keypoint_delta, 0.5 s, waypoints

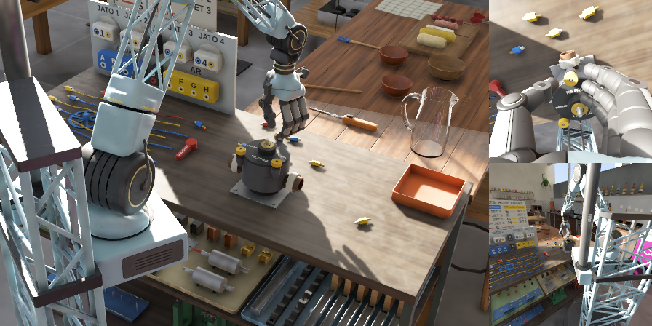R 138 1019 1706, 0 100 -1, 67 0 -74, 39, tips 0 -32 176, 30 30 178, 0 30 178, -30 30 178. Base. Camera 2010, 2 56 83, 100 -4 0

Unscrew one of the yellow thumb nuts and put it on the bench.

R499518502507500493493500508t500507500i500494500m500493500r500493500 B500500500
